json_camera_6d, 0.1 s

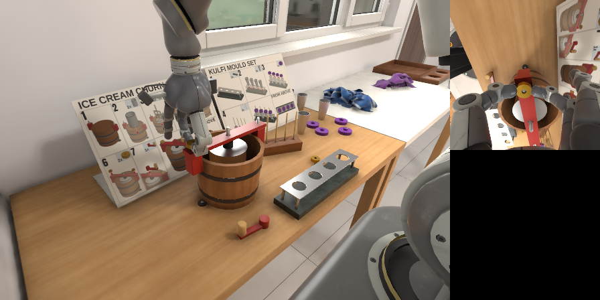R -77 -9 616, 1 85 52, -47 -46 75, 23, tips 0 -26 157, 30 95 176, 0 20 159, -30 94 176. Camera 503, -1 -85 -52
{"arm": {"position": [-0.077, -0.009, 0.616], "rotation": [-0.881, 0.252, -0.400, -0.473, -0.457, 0.753], "gripper": 0.023, "thumb": [0.000, -0.026, 0.157], "index": [0.030, 0.095, 0.176], "middle": [0.000, 0.020, 0.159], "ring": [-0.030, 0.094, 0.176]}}

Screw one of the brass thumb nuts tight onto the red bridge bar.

{"arm": {"position": [-0.076, -0.008, 0.617], "rotation": [-0.999, 0.026, -0.029, -0.038, -0.521, 0.853], "gripper": 0.009, "thumb": [0.000, -0.025, 0.156], "index": [0.030, 0.096, 0.175], "middle": [0.000, 0.017, 0.158], "ring": [-0.030, 0.095, 0.176]}}
